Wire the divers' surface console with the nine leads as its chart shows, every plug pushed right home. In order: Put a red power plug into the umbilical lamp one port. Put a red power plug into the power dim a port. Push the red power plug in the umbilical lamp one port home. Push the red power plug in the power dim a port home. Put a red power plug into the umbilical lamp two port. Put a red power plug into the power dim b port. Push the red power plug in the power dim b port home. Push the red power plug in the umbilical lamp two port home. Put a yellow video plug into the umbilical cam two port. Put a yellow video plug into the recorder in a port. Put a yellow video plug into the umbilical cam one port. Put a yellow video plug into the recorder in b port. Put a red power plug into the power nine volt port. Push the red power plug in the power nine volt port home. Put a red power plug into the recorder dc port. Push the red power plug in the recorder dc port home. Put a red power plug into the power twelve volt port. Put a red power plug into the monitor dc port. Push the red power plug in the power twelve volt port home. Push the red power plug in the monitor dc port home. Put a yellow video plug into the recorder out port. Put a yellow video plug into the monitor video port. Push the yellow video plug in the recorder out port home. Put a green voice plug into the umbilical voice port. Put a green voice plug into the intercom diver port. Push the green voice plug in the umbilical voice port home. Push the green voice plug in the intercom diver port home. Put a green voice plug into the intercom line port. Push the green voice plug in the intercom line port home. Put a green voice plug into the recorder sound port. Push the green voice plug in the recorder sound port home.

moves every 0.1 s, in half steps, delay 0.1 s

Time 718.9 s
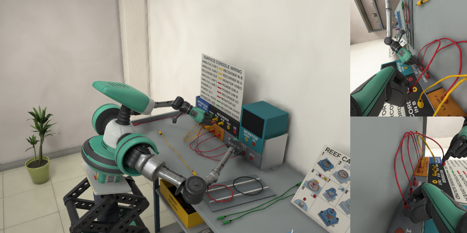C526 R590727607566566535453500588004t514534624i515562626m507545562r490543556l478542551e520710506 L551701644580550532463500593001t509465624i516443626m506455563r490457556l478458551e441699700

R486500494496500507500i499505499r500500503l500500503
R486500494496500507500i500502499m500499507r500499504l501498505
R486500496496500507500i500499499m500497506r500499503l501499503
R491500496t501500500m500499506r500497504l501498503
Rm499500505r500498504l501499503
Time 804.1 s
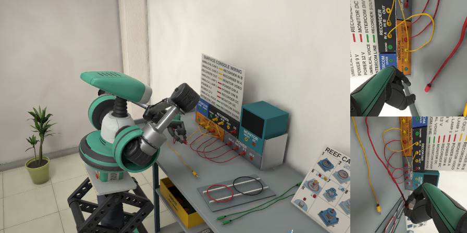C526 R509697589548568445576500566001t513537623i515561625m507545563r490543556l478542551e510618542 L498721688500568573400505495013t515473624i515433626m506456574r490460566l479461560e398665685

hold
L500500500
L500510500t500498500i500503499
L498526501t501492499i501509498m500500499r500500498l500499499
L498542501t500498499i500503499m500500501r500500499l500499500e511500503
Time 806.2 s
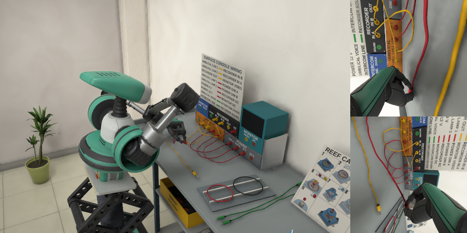C526 R509697589548568445576500566001t513537623i515561625m507545563r490543556l478542551e510618542 L498736688501567574400506495002t513465625i515440627m506456575r490460566l479461560e403669686

Lt503495498i502510496m500500499r500500499l500500499
Lt504489496i503516494m500500497r500500497l500500497
Lt504483493i504522491l501500497
Li504521492m500500497r500500497
Li504522491m500500497r500500497l501499498
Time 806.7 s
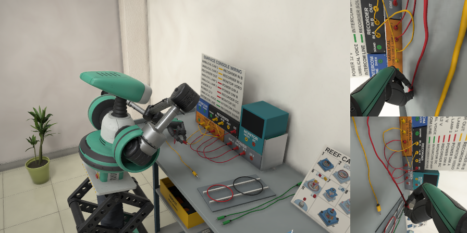C526 R509697589548568445576500566001t513537623i515561625m507545563r490543556l478542551e510618542 L498736688501567574400507495000t513463624i515440627m506456572r490460563l479461557e403669686

Lm500500497l500500498
Lt503485495m500500497r500500497l500500498
Li504522492m500500497l500500498
Lm500500497r500499497l500499498
R507498504500496500500 L496504501t503483494i504523491m500500497l500499498
R519494507500490500500 L498492499
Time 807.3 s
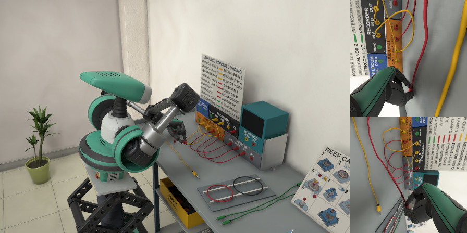C526 R509697589548568445575500566001t513537623i515561625m507545563r490543556l478542551e510618541 L498735688501568574400507495000t513463624i515440627m506456566r490459558l479459553e403669686

R534486509500482500500 L502472493m500500497r499499498l500499498
R545480506500476500500 L507446488501502502500t502485495i503520493
R553476504500472500500 L508428485501510502500t502490497i502514495m500499498
R556476507500470500500t502509498i502491498 L508414492502520501500t502492497i502512496r500498499
R557474511500468500500t502511497i502490497 L516412491506528500500
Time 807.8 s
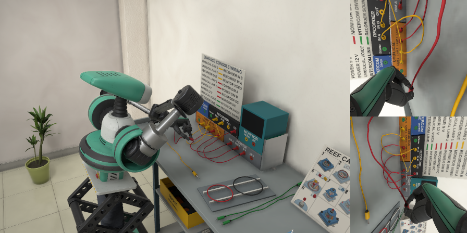C526 R520693591558568455561500579001t513537623i516561625m507545563r490543556l478542551e515618527 L500724686503568573400505500001t513465624i516442626m507455563r490458556l478458551e398666685

R559474510500468500500t502512496i502488496e516508423 L529420486506534498500t502488496
R564474505500470500500t502514495i502486495e512510418 L540432472506534498500e498480499
R566472498500470500500t502516494i502484494 L546444456506532498500t501486496i502513496
R564472492502468499500 L547450445506532498500t501488497i502511497
R560474485502468499500t503516493e516546404 L543454440505532496500t502489497
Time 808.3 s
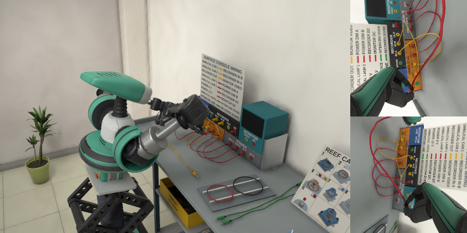C526 R537686594569568473536500593000t513538623i516560625m507545563r490543556l478542551e519622505 L510705679526564573405505529002t513465624i516442626m507455563r490457556l478458551e398662685

R555474480500470500500e515556406 L540452437505532496500t502489497i502512496
R550474478500470500500 L535454434505532496500t502490497i502511496
R548474480500470500500 L533454434505530496500
R549474482500470500500 L534454436505530496500
R550474486500468500500 L536452436505532496500
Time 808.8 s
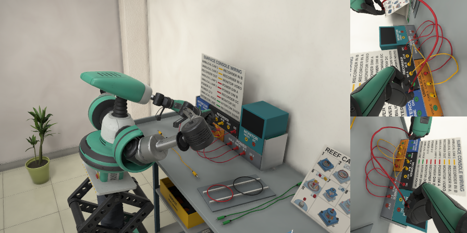C526 R551678590573568493509500600000t513538623i516560625m507545563r490543556l478542551e519635483 L521693661547559565417505555002t514465624i517442626m507455563r490457556l478458551e405656685

R553474489500468500500e498546457 L536452438506532498500e532468495
R553476489498470501500 L539452439506532498500t502489497i501512496e535462492
R555478489498470501500 L541452440505532496500i501511497
R554476493500468500500 L543454440505530496500t501488496i501512496
R557474494500468500500 L544452442505530496500t502486496i502515495
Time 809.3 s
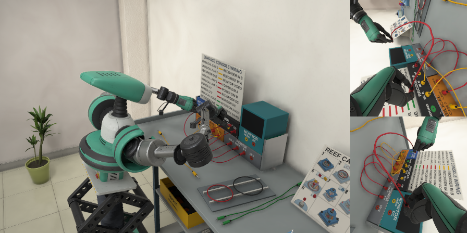C526 R565672587572568514481500598000t513538623i516560625m507545563r490543556l478542551e519643476 L532680645566554552436503577002t514465624i516442627m507455563r490457556l478458551e415648683

R557472494499468498500 L544452442505532496500t501490497i501511496
R557474494499468498500 L546452441503532497500t502488496i502513495
R548478495502472499500 L541456447503528497500t502486496i502514495
R536484496502478499500 L533464455503524497500t502484494i503516494e534470480
R522488498500486500500 L521476471504516499500t502482494i503518494
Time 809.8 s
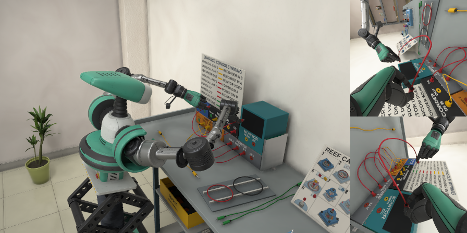C526 R579665586566567533456499590000t513538623i516560625m507545563r490543556l478542551e522647478 L544668629579551535459501591002t513465624i516443626m507455563r490457556l478458551e426640678

Rt502510497i502489497 L509488487502508499500t502484495i503516494
Rt502506499i501494499 Lt502490497i502511496
Ri501494498 L498500501
Li501510497
hold
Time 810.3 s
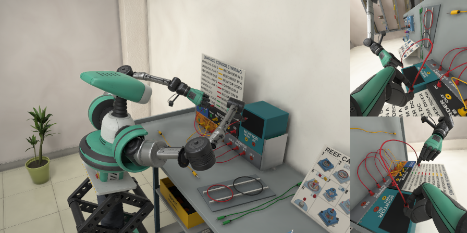C526 R581664587565567535452500588001t514537624i516561625m507545563r490543556l478542551e522647479 L546665626581550531464500593002t513465624i516442626m507455563r490457556l478458551e428638678

R500508500e507520502 L500508500e507528509
R501524504498500501500e521564507 L501524502e516574520
R503544503e532602510 L503544503499500502500e527612528
R507558502e532622512 L505556505e530630527
R504558501e529622513 L505558503e531630522
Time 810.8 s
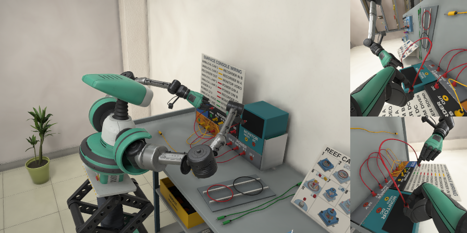C526 R581671587565568534452501588001t514537624i516561625m507545563r490543556l478542551e527665481 L546672626580551531464500593002t513465624i516442626m507455562r490457556l478458551e432659682

R500554500e525612514 L500556500e530622517
R498542499e521598515 L498544499e529610513
R496534499e522592519 L496534499e529600508
R496518499e524586525 L495520497501500498500e533590505
R496502499t501508497i501493498e519562524 L496504499e527564501
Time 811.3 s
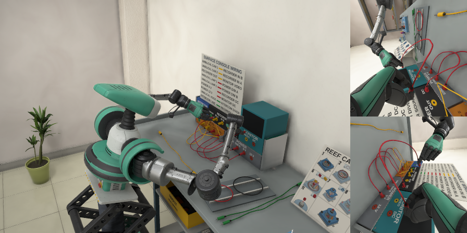C526 R581685587565568534453501588001t514537624i516561625m507545563r490543556l478542551e534692485 L546685626580551531464501593002t513465624i516442626m507455562r490457556l478458551e440688686

R498492499e508528514 Le516530498
R497490497501500498500t500507497e499504502 L497492497
R495498497t500507498
hold
hold
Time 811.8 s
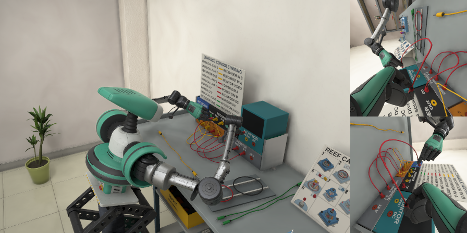C526 R581683586566567535453500588001t513537623i516561625m507545563r490543556l478542551e535695487 L545684626581550531464500593002t513465624i516442626m507455562r490457556l478458551e442691685

hold
hold
hold
R500524500501500502500 L499510498
R500550500 L502522499
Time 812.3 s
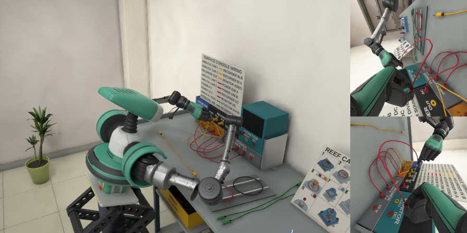C526 R581684586565567535453500588001t513537624i516561625m507545563r490543556l478542551e534696486 L546685626581550531464500593002t513465624i516442626m507455562r490457556l478458551e442692685

R502578499499500502500 L506536498
R503594497499502502500 L510544499
R506604500499502502500 L518548503
R511600503499502502500 L526542511
R517594508499500502500 L529532515
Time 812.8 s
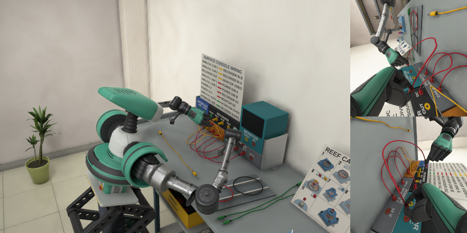C526 R582707586564569534454500589001t513537624i516561625m507545563r490543556l478542551e530703481 L549695626581550531464500593002t513465624i516442626m507455562r490457556l478458551e442697685

R524586512499500502500e500520506 L530524517
R530576517499500502500 L527514513
R532558518499502502500t502508497 L522508512
R530536517i501494499 L520504511
R527516515 L515502508
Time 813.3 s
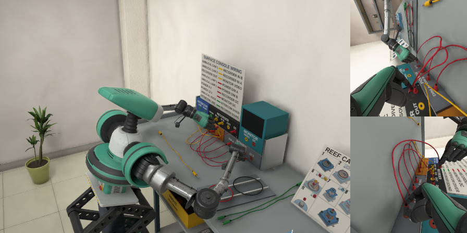C526 R590727590563571532454500589001t514538623i516561625m507545563r490543556l478542551e531709485 L556700630581550531464500593002t513465624i516442626m507455562r490457556l478458551e444699684

R517504510t501507498i501493498 L507500504
Rt500506498
hold
hold
hold
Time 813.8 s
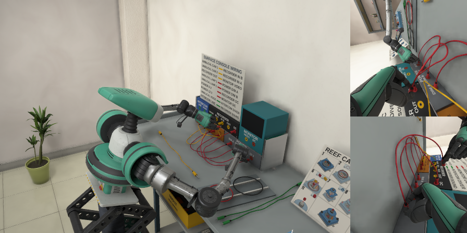C526 R593728592563571532454500589001t514538623i516561625m507545563r490543556l478542551e532709487 L558700631581550531464500593002t513465624i516442626m507455562r490457556l478458551e445699684

R504496501501494498500
R509492502503490497500
R507492502
hold
Lt501490497i502511496
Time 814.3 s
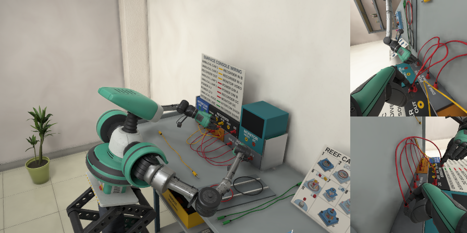C526 R594727592562570536451499587001t514538623i516561625m507545563r490543556l478542551e533710488 L558700631581550531464500593002t513465624i516442626m507455562r490457556l478458551e445699684

hold
R500500500
R500502500498500501500
R500502500497502503500
hold
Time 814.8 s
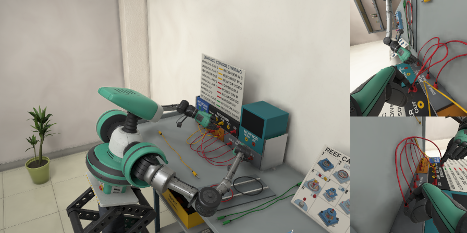C526 R594727592562570535451500587001t514538623i516561625m507545563r490543556l478542551e533710489 L558700631581550531464500593002t513465624i516442626m507455563r490457556l478458551e445699684

hold
R500498500499502498500
R502496501501502498500
R505496503
R507498504
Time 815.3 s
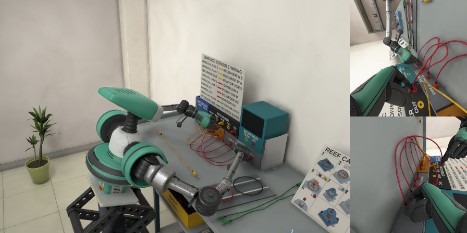C526 R594727593563570534452500588001t514538623i516561625m507545563r490543556l478542551e533710489 L558700631581550531464500593002t513465624i516442626m507455563r490457556l478458551e445699684

R507500504
R507500502
Rt501508497i501491497
Rt501510497i501489497
Rt501512496i501488496
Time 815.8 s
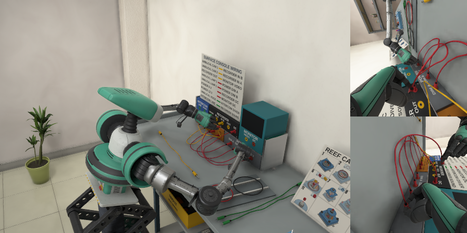C526 R595727593562570534452500588000t515538623i516561625m507545563r490543556l478542551e533710490 L557700631581550531464500593002t513465624i516442626m507455563r490457556l478458551e445699684

Rt501514495i502486495
Rt501516494i503483494
R506500500499500498500
R509500502i502484494
R511502503
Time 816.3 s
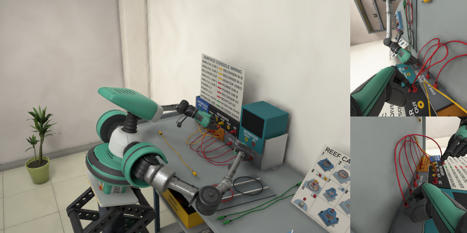C526 R596727593563570534452500588000t515538623i517561625m507545563r490543556l478542551e534710490 L557700631581550531464500593002t513465624i516442626m507455563r490457556l478458551e445699684

R511502503501498498500
R511502501
hold
R509502502500502500500
R509502502
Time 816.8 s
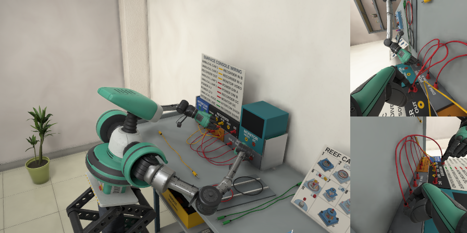C526 R596726593563570535451500587000t515538623i516560625m507545563r490543556l478542551e534710491 L557700631581550531464500593002t513465624i516442626m507455563r490457556l478458551e445699684

hold
Rt500512495i502488496
R508500500t500504499i501496499
R506500500t500499500i500501500
R502500501t500499500
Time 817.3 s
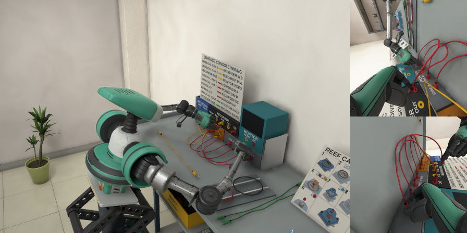C526 R596726593563570535451500587001t515537623i516562625m507545563r490543556l478542551e534710491 L557700631581550531464500593002t513465624i516442626m507455563r490457556l478458551e445699684

Rt500498500i500501500
R498500499t500498500i500502500
R495500497
R491500496t500496500m500499502r500499502l500499501
R487500497501502502500t500496501i499500500m500499506r500498503l501499504
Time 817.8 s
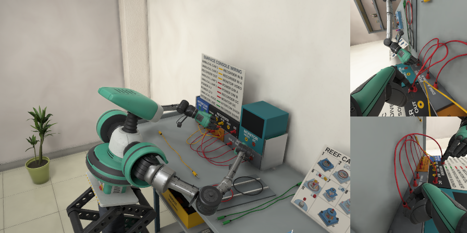C526 R596727593563570535451500587005t515534623i516564625m507545563r490543557l478541551e533710490 L558700631581550531464500593002t513465624i516442626m507455563r490457556l478458551e445699684

R486500496499504502500t500496501r500498506l500499503
R486502496t500497501i499500500m500500503r500500504l501499505
Rm500498504r500500504l500500503
Rm500499504l500500503
Rt500499500m499499503r500500502l500500502
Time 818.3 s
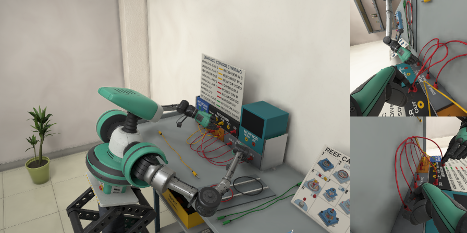C526 R593727592563570533453500588009t515530625i515564625m507542571r490541563l478540557e533710488 L558700631581550531464500593002t513465624i516442626m507455563r490457556l478458551e445699684

Rm499500502r500500502
Rm500501502
R498502499r500499501l501500501
R497506497t500503500i500498500r500499501l501499501
Rt500506500i500496500
Ri500496500
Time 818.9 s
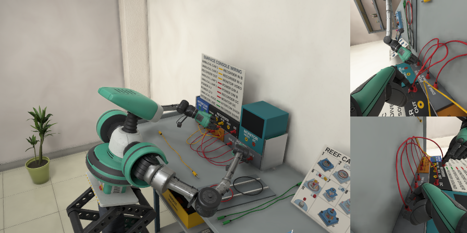C526 R593728592563570533453500588006t515532625i515563625m507543574r490541566l479539559e532710488 L558700631581550531464500593002t513465624i516442626m507455563r490457556l478458551e445699684

Rt500505500i501495500
Rt500505500i501495500
Rt500505500i501495500
Rt500505500i500495500
Rt500502499i500498499
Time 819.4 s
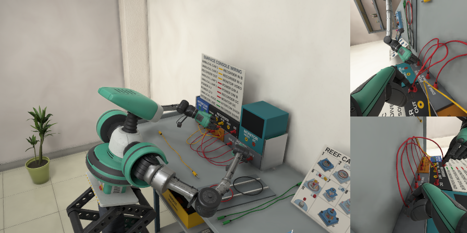C526 R593728592563570533453500588000t515538625i516557626m507543574r490540566l479539559e532710488 L558700631581550531464500593002t513465624i516442626m507455563r490457556l478458551e445699684

Rt500508498i501493498m500500499r500500499l500500499
Rt501513496i502488496m500500497r500500497l500500497
R501498502t501515495i502486495l501500497
R505496503t501514495m500500497r500500497
R510492506m500500497r500500497l501501497
R517492508m500500497 Lt502489497i501510497
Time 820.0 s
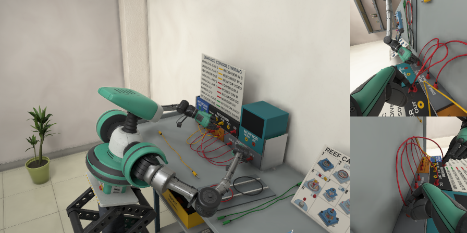C526 R593728592562571533453500588000t516539625i516556626m507543570r491540562l479539556e533710489 L557700631581550531464500593002t513465624i516442626m507455563r490457556l478458551e445699684

R521496509m500500497r499500497l500500498
R526498509m500500497r499500497l500500498
R527498509
R524500506m500500497r500501498l500501498
Rt497512496i502490497
